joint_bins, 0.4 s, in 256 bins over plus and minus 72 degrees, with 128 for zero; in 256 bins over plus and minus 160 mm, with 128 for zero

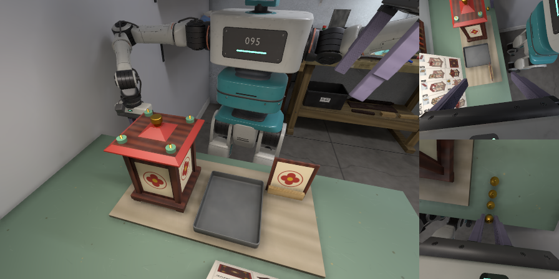R joints 88 82 -107 120 -100 74 34, 344 -375 41, 0 0 -100, 11 -99 0, 25. L joints 131 60 -94 99 -51 103 -36, 386 245 409, 3 -31 -95, -100 -8 0, 128. Torso joints 371. Base. Camera 840 122 552, -73 -28 -62, -37 93 1

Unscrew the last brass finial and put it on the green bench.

131 125 117 125 124 120 130 75 128 128 128 128 128 128 128 255 127 128 128 128
